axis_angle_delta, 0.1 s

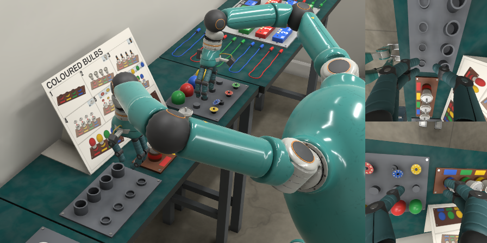R 511 -220 88, 0 20 -98, -9 98 20, 79, tips 0 -53 146, 12 44 145, -12 42 144. L 532 234 107, -1 0 -100, 100 -2 -1, 26, tips 0 22 146, 12 -21 147, -12 -21 146. Base. Camera -173 1337 1143, 36 -74 -57, -89 -45 2

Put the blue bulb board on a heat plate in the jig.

right position: -0.8 -2.3 -1.9; rotation: 0.34 0.11 -0.93 5.7; gripper: 6.9; thumb: 0.0 0.9 -0.1; index: 0.0 -0.3 -0.3; middle: 0.0 -0.3 -0.3
left position: 0.0 0.0 0.0; gripper: 2.6; thumb: 0.0 0.0 0.0; index: 0.0 -0.1 0.0; middle: 0.0 0.0 0.0
base: 0.0 0.0 0.0
